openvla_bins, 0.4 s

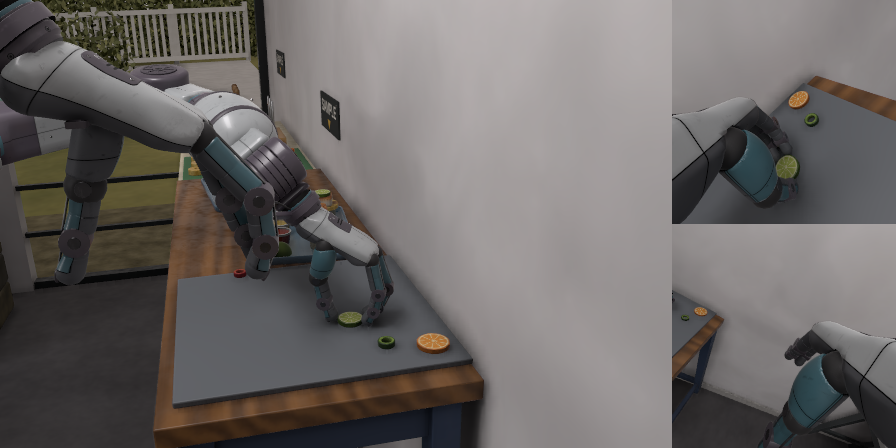R -134 25 502, 5 94 33, 99 -8 7, 119, tips 21 -14 152, 30 130 154, 6 130 155. L 23 137 1021, 3 94 33, -100 0 9, 36, tips 21 -29 153, 33 -86 155, 9 -85 155. Camera 496, -3 -94 -33

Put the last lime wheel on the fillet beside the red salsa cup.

128 128 128 128 128 128 255 128 128 128 128 128 128 128 128 128 128 118 125 128 128 128 73 128 128 128 128 128 128 128 128 128
